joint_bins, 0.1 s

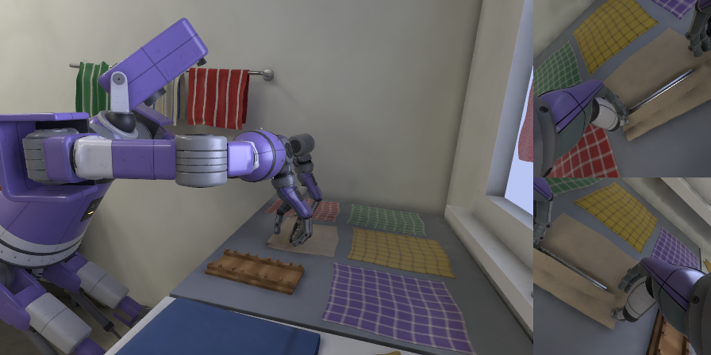R joints 131 10 -95 83 -105 84 -97, 564 54 817, -29 5 -96, 94 -15 -29, 40, tips 15 19 125, 21 75 125, 4 75 125, -12 75 122. L joints 101 40 -46 84 61 -101 20, 587 247 816, -41 7 -91, -90 14 42, 0, tips 17 -46 123, 22 -60 125, 5 -49 125, -12 -50 122. Torso joints 260. Base. Camera 593 -818 1157, -11 97 -21, 99 12 6

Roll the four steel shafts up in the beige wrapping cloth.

128 128 128 128 128 128 128 108 128 128 128 128 128 128 128 128 128 128 128 128 128 128 128 128 128 128 128 1 128 128 128 128 128 128 128 128 128 128 128 128 128 128 128 128
